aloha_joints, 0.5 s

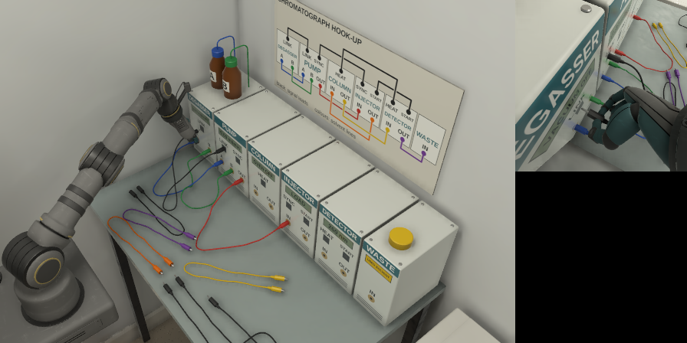R joints -15 61 39 40 128 -77 -31, 629 258 116, 43 46 -78, -5 -85 -53, 3, tips 16 28 91, 16 48 92, 6 38 53. Torso joints 536. Base. Camera 21 -898 1163, 44 59 -68, 79 -61 -1
[-0.255, 1.071, 0.687, 0.707, 2.231, -1.341, -0.545, 0.03, 0.016, 0.028, 0.091, 0.016, 0.048, 0.092, 0.006, 0.038, 0.053, 0.536, 0.000, 0.000, 0.000]

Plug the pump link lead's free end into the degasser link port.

[-0.276, 1.108, 0.683, 0.628, 2.226, -1.362, -0.577, 0.00, 0.017, 0.035, 0.088, 0.017, 0.041, 0.088, 0.006, 0.038, 0.053, 0.536, 0.000, 0.000, 0.000]
